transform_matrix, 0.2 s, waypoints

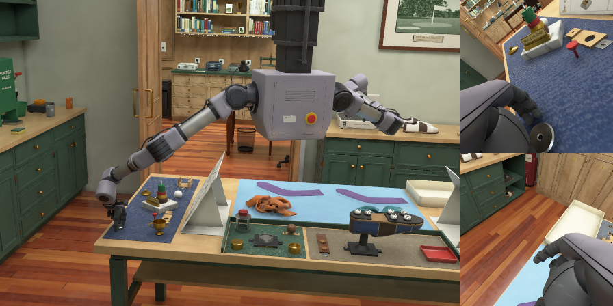R 480 -571 425, 41 24 -88, -9 -95 -30, 63, tips 15 -7 124, 25 99 126, 5 44 74, -11 40 66, -27 38 59. L 236 675 14, 0 0 -100, -94 34 0, 59, tips 15 -10 125, 24 -84 125, 5 -83 125, -11 -40 66, -27 -38 60. Base. Camera -1726 700 906, 93 -25 -27, -25 -97 3
right matrix: 0.908 -0.090 0.408 0.480 -0.202 -0.949 0.241 -0.571 0.366 -0.301 -0.881 0.425; gripper: 0.063; thumb: 0.015 -0.007 0.124; index: 0.025 0.099 0.126; middle: 0.005 0.044 0.074; ring: -0.011 0.040 0.066; little: -0.027 0.038 0.059
left matrix: -0.338 -0.941 0.004 0.236 -0.941 0.338 0.002 0.675 -0.003 -0.003 -1.000 0.014; gripper: 0.059; thumb: 0.015 -0.010 0.125; index: 0.024 -0.084 0.125; middle: 0.005 -0.083 0.125; ring: -0.011 -0.040 0.066; little: -0.027 -0.038 0.060
base: 0.000 0.000 0.000

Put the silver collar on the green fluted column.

right matrix: 0.908 -0.090 0.408 0.480 -0.202 -0.949 0.240 -0.572 0.366 -0.301 -0.881 0.425; thumb: 0.015 -0.006 0.124; index: 0.025 0.100 0.126; middle: 0.005 0.043 0.075; little: -0.027 0.037 0.059
left matrix: -0.336 -0.942 0.002 0.235 -0.942 0.336 0.004 0.675 -0.004 -0.001 -1.000 0.013; gripper: 0.050; thumb: 0.015 -0.015 0.125; index: 0.024 -0.079 0.125; middle: 0.005 -0.078 0.125; little: -0.027 -0.037 0.060
